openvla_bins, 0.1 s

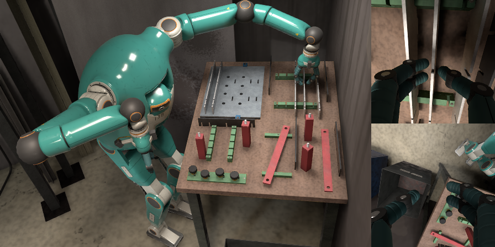R -118 127 1349, 14 71 69, -22 -66 72, 39, tips 0 -29 146, 12 27 147, -12 27 147. L 522 -185 1814, 5 70 71, 98 9 -17, 13, tips 0 16 145, 12 -14 146, -12 -14 146. Base. Camera 1267, -14 -71 -69

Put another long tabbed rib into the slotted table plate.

128 128 128 128 128 128 80 128 128 128 128 128 128 128 128 128 128 129 129 128 128 128 26 128 128 128 128 128 128 128 128 128 128 128 128
